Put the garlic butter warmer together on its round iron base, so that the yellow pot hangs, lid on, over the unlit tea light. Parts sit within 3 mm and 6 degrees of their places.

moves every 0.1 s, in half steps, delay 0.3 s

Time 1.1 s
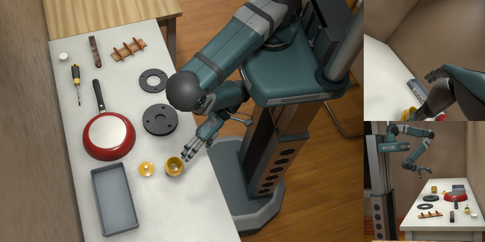C560 R517783381469588465434454441096t515488623i521606624m504606625e505687375

hold
B500500502
B500500508
B500500517
B500500526
B500500534
B500500542
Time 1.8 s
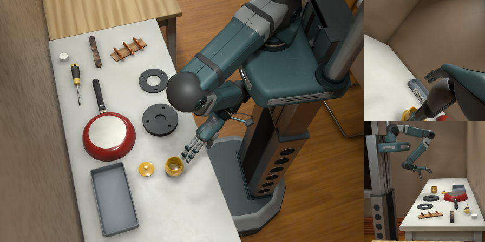C560 R518783381469588465435454440096t515488623i521606624m504606625e505687375

B500500550
R502500500 B500500556
B500500562
B500500567
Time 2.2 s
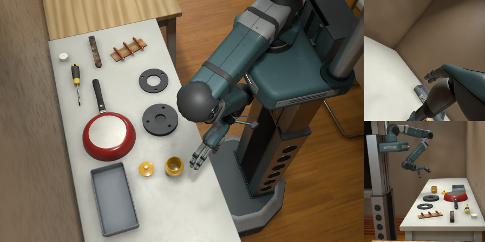C560 R524783374473588462442454433096t515488623i521606624m504606625e512687368

B500500572
B500500576
B500500580
B500500583
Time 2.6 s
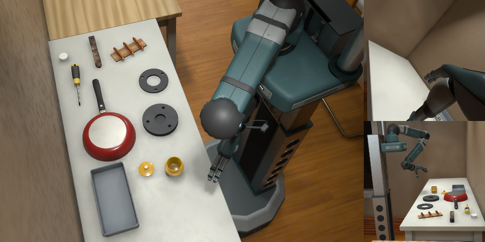C560 R537783365481588457456454423096t515488623i521606624m504606625e525687357

B500500584
B500500585
B500500585
B500500584
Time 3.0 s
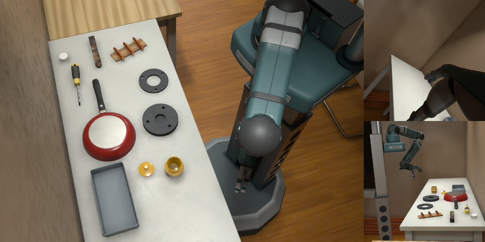C560 R555783357492588454475454415096t515488623i521606624m504606625e545687346

B500500581
B500500579
B500500576
B500500571
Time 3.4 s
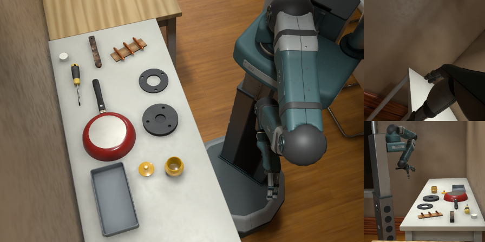C560 R576783353503588453497454411096t515488623i521606624m504606625e568687340

B500500566
B500500559
B500500553
B500500546
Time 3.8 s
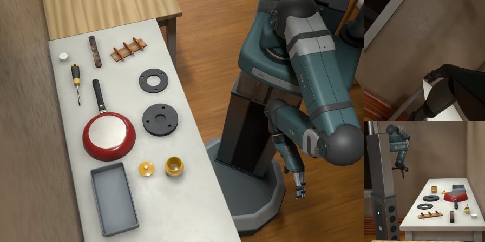C560 R594783355513588455516454413096t515488623i521606624m504606625e590687340

B500500539
B500500531
B500500523
B500500514
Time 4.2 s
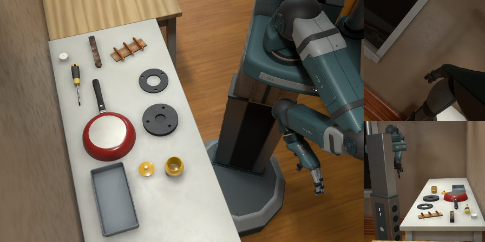C560 R606783358520588458529454416096t515488623i521606624m504606625e606687343

R499500498 B499500506
B495500501
B486500499
B474500499
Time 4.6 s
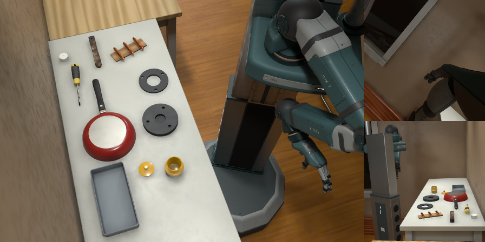C560 R611783359522588459534454418096t515488623i521606624m504606625e612687345

B463500499
B454500500
B446500500
B440500500
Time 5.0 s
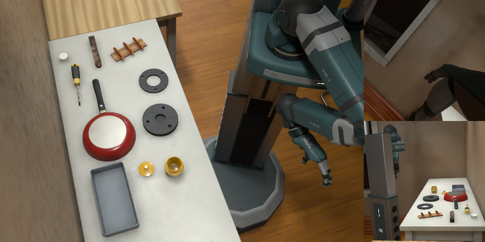C560 R612783366522589459534454418096t515488623i521606624m504606625e613687351

B435500499
B433500499
B431500499
B432500500
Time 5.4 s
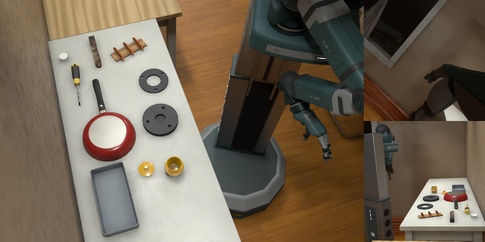C560 R617783389522589459534454418096t515488623i521606624m504606625e618687373

B434500500
B438500500
B443500500
R499500498 B450500500
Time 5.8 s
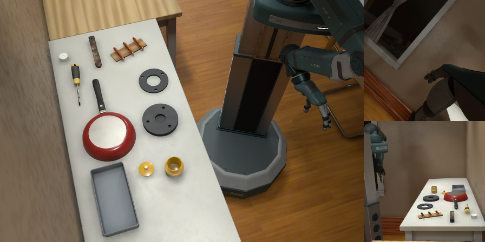C560 R622783418522588459534454418096t515488623i521606624m504606625e623687401

B460500500
B469500499
B480500500
B490500500
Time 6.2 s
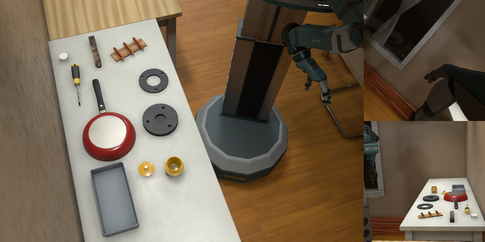C560 R627783441522588459534453418096t515488623i521606624m504606625e628687425

B498500496
B501500488
B501500478
B500500467
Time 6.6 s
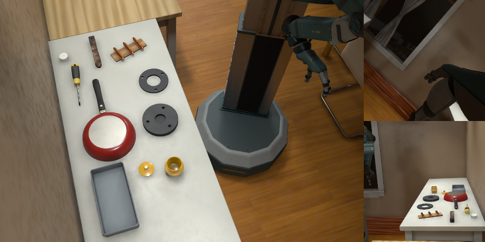C560 R628783448522588459534453418096t515488623i521606624m504606625e630687434

B499500457
B500500449
R497500499 B500500442
B500500435
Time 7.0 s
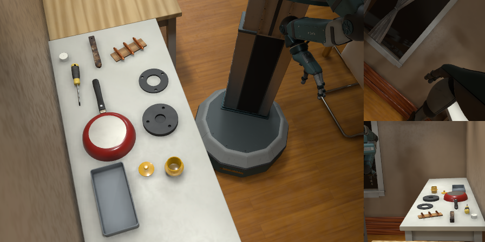C560 R622783446519588457528454416096t515488623i521606624m504606625e624687432

B500500428
B500500424
R499500499 B500500421
B500500419
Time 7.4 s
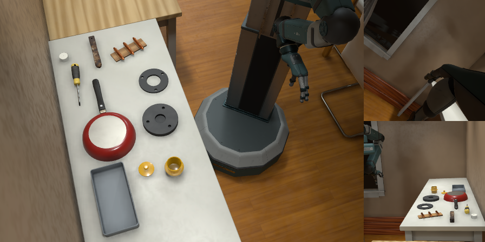C560 R608783442511588455512454412096t515488623i521606624m504606625e608687429

B500500417
R499500502500500500500 B500500416
B500500418
B500500422
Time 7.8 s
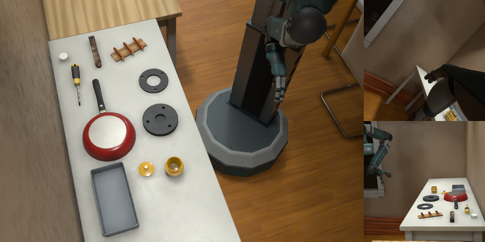C560 R588783442500588453491454412096t515488623i521606624m504606625e586687429

B500500427
B500500431
B500500438
B500500445
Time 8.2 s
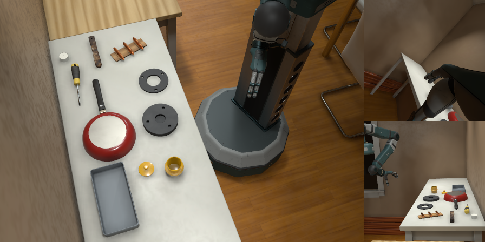C560 R569783447489588455471454416096t515488623i521606624m504606625e563687435

B500500454
B500500462
B500500472
R502500500 B500500482
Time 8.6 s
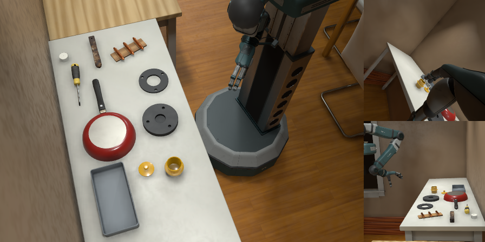C560 R555783453481588457456454423096t515488623i521606624m504606625e547687443

B500500492
R502500498
hold
hold
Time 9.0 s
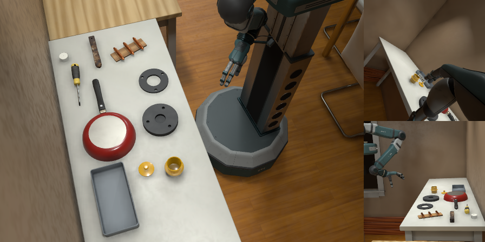C560 R550783457478588459451454426096t515488623i521606624m504606625e540687447

hold
R500500500500500500500m500499500
Ri498500500m500488501
Ri496500500m500457488
Ri495500500m501442464
Rm502454454
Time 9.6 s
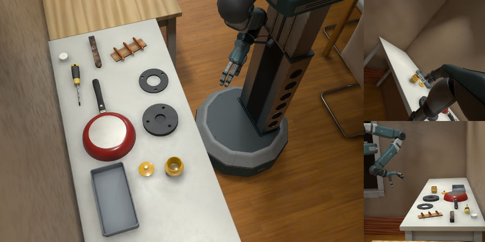C560 R550783456478588459451454426096t515488623i521606624m504606625e540687447

Ri498500500m502478464
hold
Rm501498493
Rm500500495
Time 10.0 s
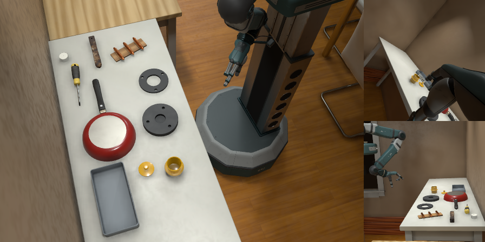C560 R550783456478588459451454426073t515488623i516604624m505547587e540687447

R490498503502504502500t500510501i499489501m500500496
R467494511504510504500t500512501
R440488518507518509500t500513501i500487500
R413484526511524511500t500510497i500488490
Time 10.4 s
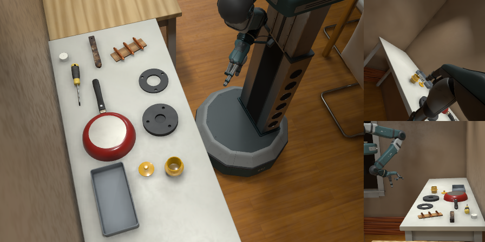C560 R550783456478589459451454426072t515488623i516605624m506544575e540687447

R395482530513528513500t500511491i500487485
R384480535515528513500t500513483i500490484
R380478537517526514500t501513492i500497502
R378478537519524512500t499500497i500499498
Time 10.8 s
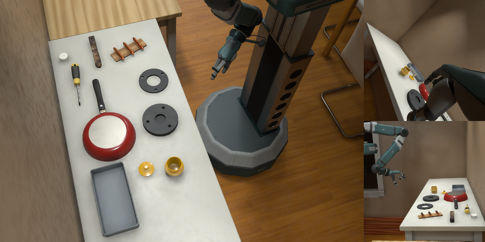C560 R536781461467589468444455431046t515504623i515586621m506544574e529681454

R376478538519520510500t499501499i500498499
R376478538521518510500t500507496i502489492m500500498
R376478538521514508500t500499497i501500496m500500501
R376478538521512508500t500501500i500499499m500500499
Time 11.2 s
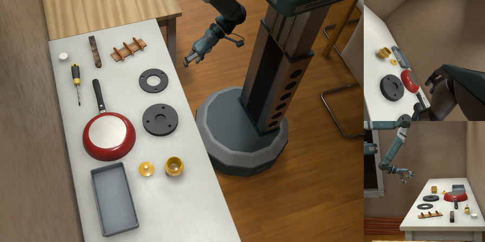C560 R510776469455588486436457436032t516515613i515579613m506544574e514666471

R378478539519510508500t500497497i499505499m500500501
R378478539520508506500
R376478538522506506500
R376478538522504504500i500501500
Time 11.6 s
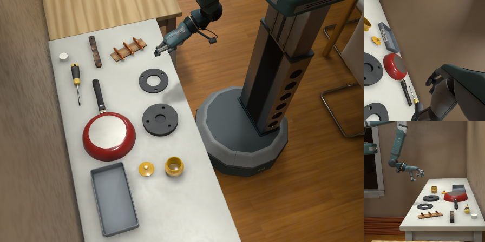C560 R483772477449586504432463437029t515516611i516576608m506544574e508651486

R378478537520504504500
R378478537520502504500
R378478537522500504500
R378478539522500502500
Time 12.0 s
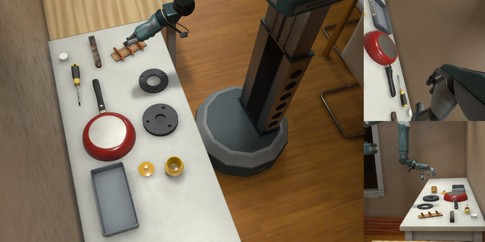C560 R457767485447582519430470435030t516516607i516578607m506544574e507643497

R378480539520498502500
R378480537520498502500
R378480537520496502500
R378480537520496502500
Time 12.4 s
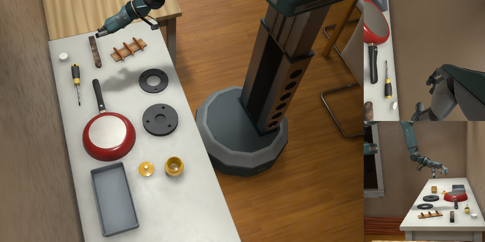C560 R431763494445577532431479431030t516516607i516578607m506544574e506642504

R378480537520496502500
R378480535520494502500
R389482532520494502500
R405486527516494502500
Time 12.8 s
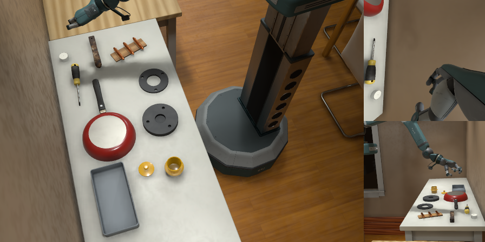C560 R405758502444571542432489427030t516516607i516578607m506544574e503648509

R432490518512496501500
R467496507
hold
hold
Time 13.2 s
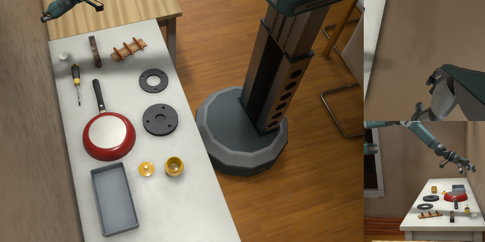C560 R382754509442565549435499424030t516516607i516578607m506544574e499661513

hold
hold
R500502498
R500508498e498510498
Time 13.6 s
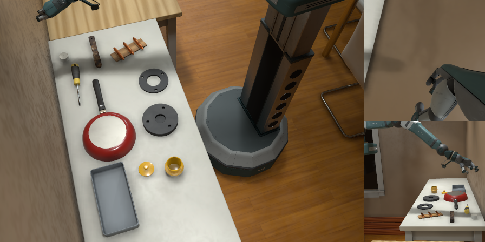C560 R380754510441564549436500424030t516516607i516578607m506544574e499666513

R500518500e500520500
R500530500e500530500
R500538500e500538500
R500546500e500546500
R500556500e500556500
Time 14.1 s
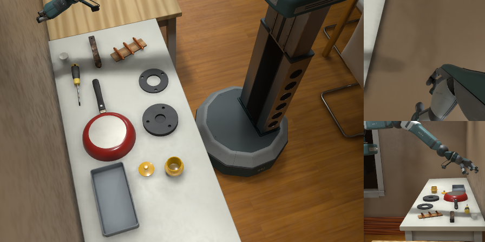C560 R380756510441564549436500424030t516516607i516578607m506544574e499668513

R500554500e500556500
R500552500e500552500
R500546500e500546500
R500542500e500542500
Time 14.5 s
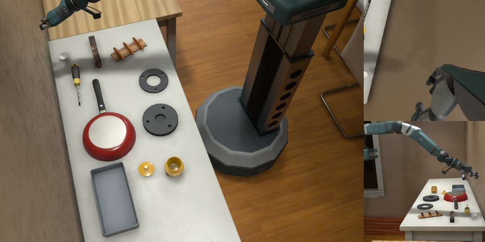C560 R380766510441564549436500424030t516516607i516578607m506544574e499677513

R500534500e502534502
R500536500e500536500
R500536500e502536502
R500542500e500542500
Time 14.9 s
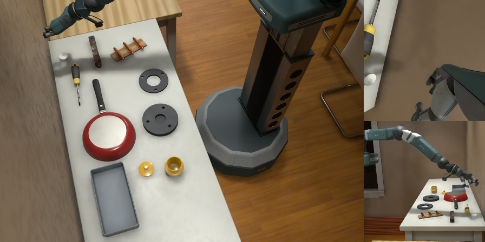C560 R380776510441564549436500424030t516516607i516578607m506544574e499688513

R500544500e500544500
R500540500e500540500
R500536500e500536500
R500532500e502532500
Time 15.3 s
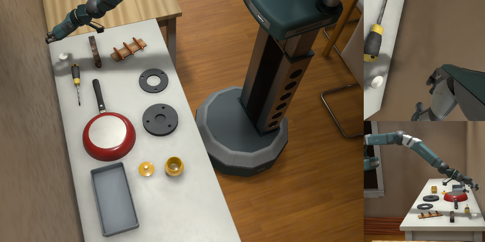C560 R380784510441564549436500424030t516516607i516578607m506544574e499696513

R500538500e500538500
R500538500e500538500
R500536500e502536500
R500538500e500538500
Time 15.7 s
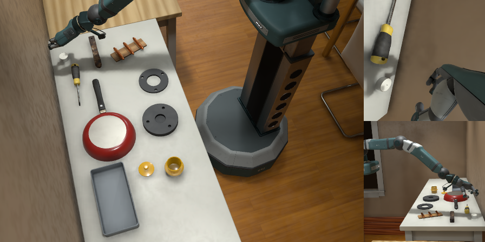C560 R380792510441564549436500424030t516516607i516578607m506544574e499704513

R502536500e500536500
R500538500e500538500
R500540500e500540500
R500536500e500536500
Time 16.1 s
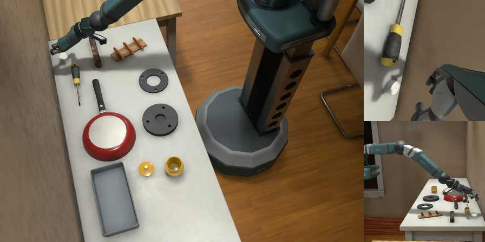C560 R380800510441564549436500424030t516516607i516578607m506544574e499712513

R500526500e500528498
R500516500e502518500
hold
hold
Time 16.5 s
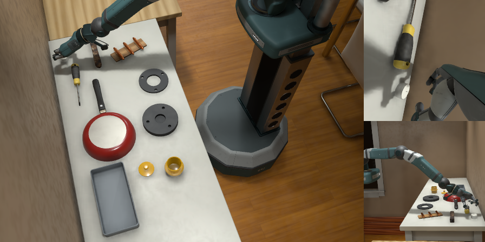C560 R380808510441564549436500424030t516516607i516578607m506544574e499720513

hold
hold
hold
R496516504
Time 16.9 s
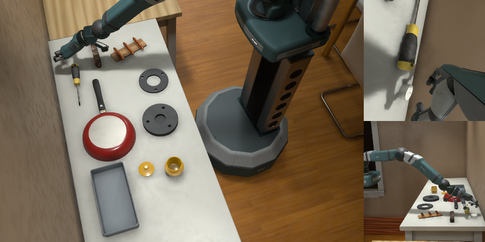C560 R380810510441564549436500424030t516516607i516578607m506544574e499722513

R491532509500502500500
R489542511
R489540509
R493530507
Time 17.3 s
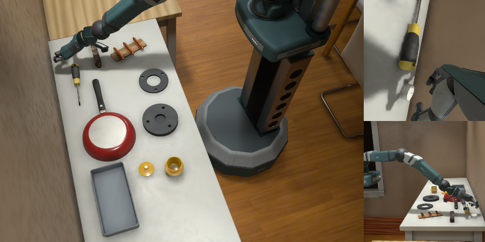C560 R379812510442564550435500424030t516516607i516578607m506544574e499724513

R495520506
R496510504
hold
hold
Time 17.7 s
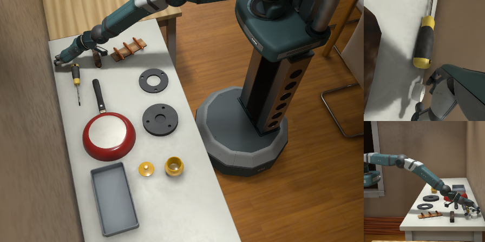C560 R377820512442564550435500424030t516516607i516578607m506544574e499734514

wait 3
R500500500500500500500
hold
hold
Rt501504499i501495500
hold
Rt501505499i501495500
R500500502t500504500i500495500
